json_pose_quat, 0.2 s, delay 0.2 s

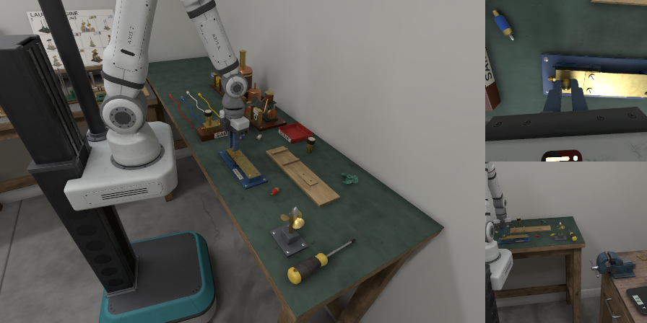R 377 -11 930, 0 0 -100, 34 -94 0, 14. Camera 199 -725 1426, 23 76 -61, 96 -27 3
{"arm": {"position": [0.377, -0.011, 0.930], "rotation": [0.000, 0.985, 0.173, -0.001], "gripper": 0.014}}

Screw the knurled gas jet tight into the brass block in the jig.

{"arm": {"rotation": [0.000, 0.996, 0.084, -0.001], "gripper": 0.029}}
